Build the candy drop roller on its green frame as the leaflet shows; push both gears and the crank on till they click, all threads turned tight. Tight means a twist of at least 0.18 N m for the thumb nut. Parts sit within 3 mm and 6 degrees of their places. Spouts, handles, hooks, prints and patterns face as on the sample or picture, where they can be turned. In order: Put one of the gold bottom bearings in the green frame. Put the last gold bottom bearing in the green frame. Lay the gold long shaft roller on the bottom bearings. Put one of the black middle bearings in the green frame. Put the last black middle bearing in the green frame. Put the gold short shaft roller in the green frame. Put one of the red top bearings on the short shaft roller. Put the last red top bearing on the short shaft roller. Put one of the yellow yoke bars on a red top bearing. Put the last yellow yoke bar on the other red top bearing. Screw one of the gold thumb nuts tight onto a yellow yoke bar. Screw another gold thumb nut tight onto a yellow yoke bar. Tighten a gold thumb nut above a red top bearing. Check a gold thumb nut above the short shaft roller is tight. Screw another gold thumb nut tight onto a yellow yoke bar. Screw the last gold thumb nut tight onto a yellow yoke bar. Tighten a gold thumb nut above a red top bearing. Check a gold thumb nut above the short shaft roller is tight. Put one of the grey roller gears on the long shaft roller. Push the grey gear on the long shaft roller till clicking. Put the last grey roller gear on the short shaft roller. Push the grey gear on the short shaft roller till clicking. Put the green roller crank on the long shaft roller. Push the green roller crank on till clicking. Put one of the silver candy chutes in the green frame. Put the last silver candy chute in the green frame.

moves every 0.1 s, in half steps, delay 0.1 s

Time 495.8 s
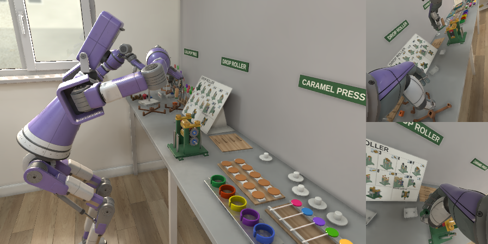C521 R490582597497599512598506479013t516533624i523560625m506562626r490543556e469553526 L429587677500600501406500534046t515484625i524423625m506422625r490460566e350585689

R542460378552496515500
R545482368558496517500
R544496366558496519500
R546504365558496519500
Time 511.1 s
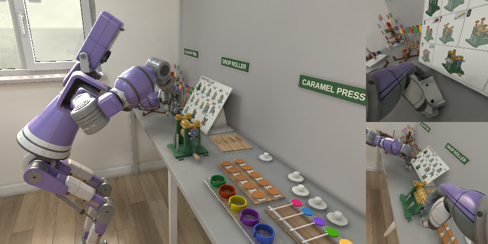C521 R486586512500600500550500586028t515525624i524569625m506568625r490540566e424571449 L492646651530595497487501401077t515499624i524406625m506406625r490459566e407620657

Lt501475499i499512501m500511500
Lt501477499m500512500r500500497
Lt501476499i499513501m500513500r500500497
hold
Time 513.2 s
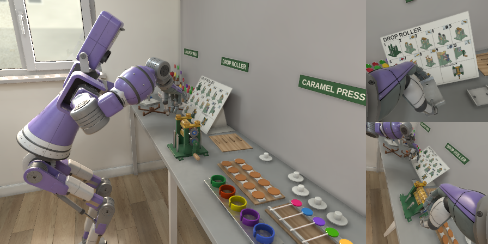C521 R486586512500600500550500586028t515525624i524569625m506568625r490540566e424571449 L494615640515595474413500451074t515496624i523407626m507407625r490458556e405607669

L507462474497564499500
L507462474499564498500
L507462474500564500500
L505462474500564500500
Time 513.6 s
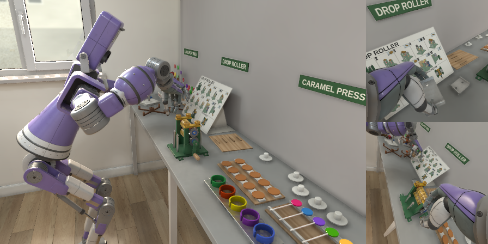C521 R486586512500600500551500586028t515525624i524569625m506568625r490540566e424571449 L494607635502595469400500494074t515496624i523407626m507407625r490458556e409601669

L505462473500564500500
L505464473500562500500
L505464474500560500500
L506468476500554500500
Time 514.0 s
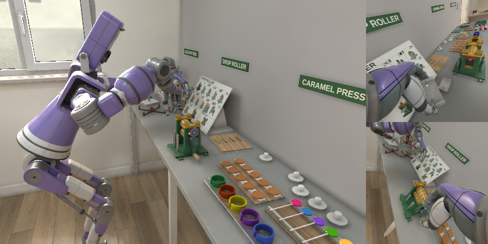C521 R486586512500600500550500586028t515525624i524569625m506568625r490540566e424571449 L495599630488595471407500538074t515496624i523407626m507407625r490458556e417594664

L504476482502542499500
L502484489502526499500
L500492496500512500500
hold
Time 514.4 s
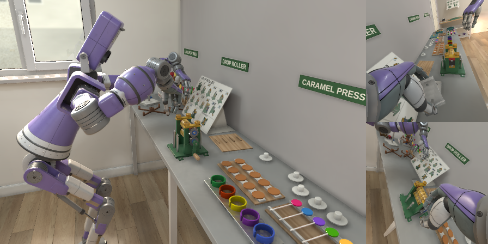C521 R486586512500600500550500586028t515525624i524569625m506568625r490540566e424571449 L495594626481595477423500564074t515496624i523407626m507407625r490458556e425586658

hold
hold
B501500495
B503500483
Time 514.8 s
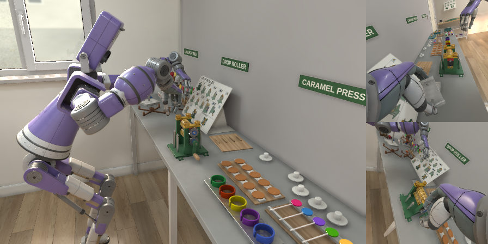C521 R486586512500600500551500586028t515525624i524569625m506568625r490540566e424571449 L495594626480595476424500565074t515496624i523407626m507407625r490458556e425585657

B506501468
B509502453
B512502441
B514502432
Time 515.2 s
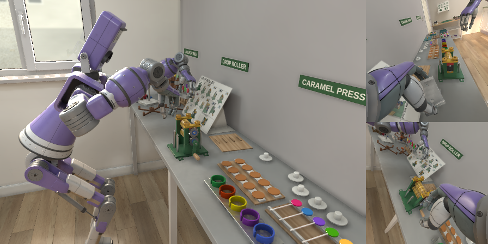C521 R483586500500600500559500581028t515525624i524569625m506568625r490540566e417571445 L504594613478595479431500572074t515496624i523407626m507407625r490458556e435585653

B515502426
B516502423
B515501423
Lt500476498r500499500 B514501429
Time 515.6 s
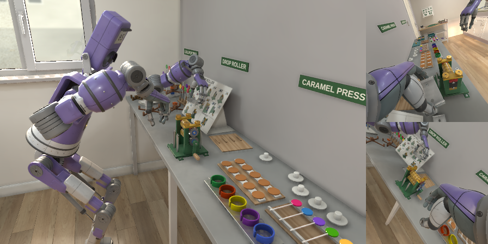C521 R474586478500600500575500567028t515525624i524569625m506568625r490540566e398571438 L518594584474595484448500585074t515496624i523407626m507407625r490458556e457585638

L500500500 B512501437
B511502447
B508501461
B505501476
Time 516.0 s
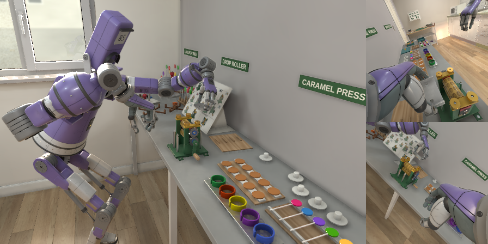C521 R463586461500600500585500553028t515525624i524569625m506568625r490540566e380571435 L524594558471595489463500593074t514496624i523407626m507407625r490457556e475585620

hold
hold
hold
hold
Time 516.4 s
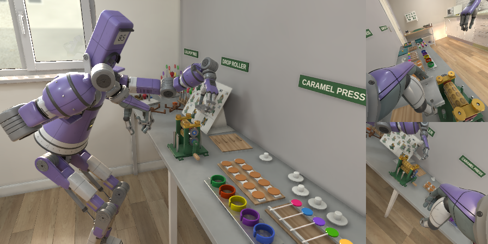C521 R460586459500600500586500550028t515525624i524569625m506568625r490540566e376571435 L524594554471595489465500594074t514496624i523407626m507407625r490457556e478585616

hold
L499522498
L499548496
L492576495
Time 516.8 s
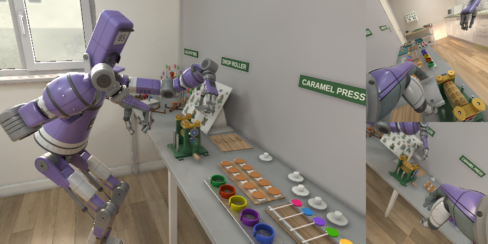C521 R460586459500600500586500551028t515525624i524569625m506568625r490540566e376571435 L524597554471595489465500594074t514496624i523407626m507407625r490457556e478586616

L485586493500502500500t502476499
L479574491
L480550493
L487526494
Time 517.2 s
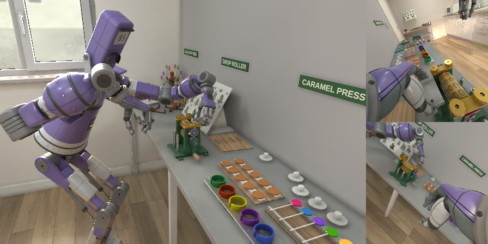C521 R461586459500600500586500550028t515525624i524569625m506568625r490540566e376571435 L521612552471595489466500594074t514496624i523407626m507407625r490457556e476597619

hold
L499500498
L500500500
hold
L499504503
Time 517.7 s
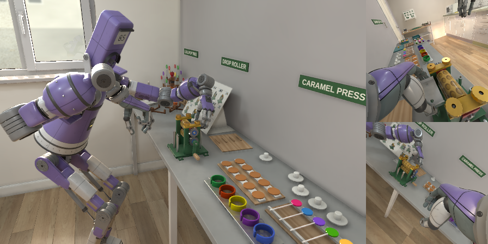C521 R460586459500600500586500550028t515525624i524569625m506568625r490540566e376571435 L520614552471595489466500594074t514496624i523407626m507407625r490457556e475600620

L499510503500498500500
L499512503
L499510503
L499508503500498500500
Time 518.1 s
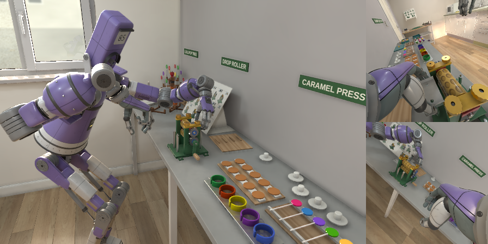C521 R460586459500600500586500550028t515525624i524569625m506568625r490540566e376571435 L520616552471595489465500594074t514496624i523407626m507407625r490457556e474601620

L499510503
L499512503
L501512502
L500510500
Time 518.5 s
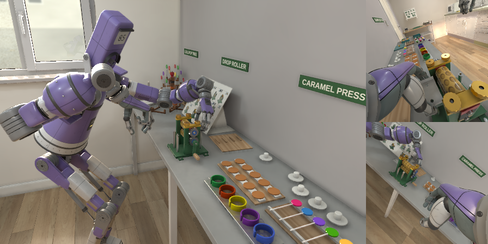C521 R460586459500600500586500550028t515525624i524569625m506568625r490540566e376571435 L520618553471595489464500593074t514496624i523407626m507407625r490457556e473603621

L500510500t503476498
L500510500
L500510500
L500506500
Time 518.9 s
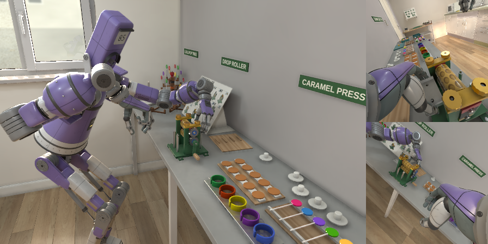C521 R460586459500600500586500550028t515525624i524569625m506568625r490540566e376571435 L520620553471595489464500593074t516496624i523407626m507407625r490457556e473604621

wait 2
Lt500482500i499510501m500509500
Lt500494500i500503500m500503500
Lt500501500i500499500m500499500
Lt500501500m500499500
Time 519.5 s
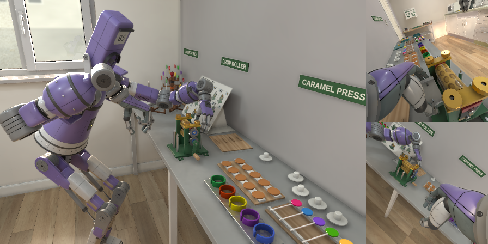C521 R460586459500600500586500550028t515525624i524569625m506568625r490540566e376571435 L520621553471595489464500593076t516497624i524406626m507406625r490457556e473604621

Lt500501500i500498500m500498500
Lt500501500i500498500m500498500
Lt500506500i500494500m500495500r500501502
Lt500509500m500493500r500501505
